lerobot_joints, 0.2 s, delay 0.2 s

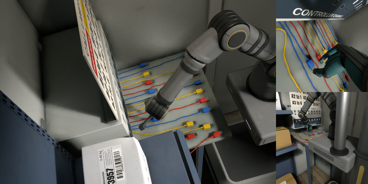R joints 6 37 15 100 -48 59 112, 484 -35 895, -16 9 -98, 21 -97 -12, 14, tips 13 21 105, 12 58 106, 5 37 62. Torso joints 579. Base. Camera 509 484 1883, 2 -55 -84, -96 23 -17
{"j1.pos": 6.0, "j2.pos": 36.8, "j3.pos": 15.2, "j4.pos": 99.8, "j5.pos": -47.8, "j6.pos": 59.3, "j7.pos": 112.0, "grip.pos": 18, "thumb_x.pos": 12.6, "thumb_y.pos": 20.6, "thumb_z.pos": 104.8, "index_x.pos": 12.2, "index_y.pos": 58.4, "index_z.pos": 106.0, "middle_x.pos": 5.1, "middle_y.pos": 36.8, "middle_z.pos": 62.4, "t1.pos": 579.1, "forward.pos": 0.0, "left.pos": 0.0, "turn_left.pos": 0.0}

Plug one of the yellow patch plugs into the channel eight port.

{"j1.pos": 0.7, "j2.pos": 39.4, "j3.pos": 11.9, "j4.pos": 98.6, "j5.pos": -52.2, "j6.pos": 62.1, "j7.pos": 131.9, "grip.pos": 18, "thumb_x.pos": 12.6, "thumb_y.pos": 20.0, "thumb_z.pos": 104.8, "index_x.pos": 12.0, "index_y.pos": 58.1, "index_z.pos": 105.9, "middle_x.pos": 5.0, "middle_y.pos": 36.1, "middle_z.pos": 62.1, "t1.pos": 579.5, "forward.pos": 0.1, "left.pos": -0.1, "turn_left.pos": 0.0}
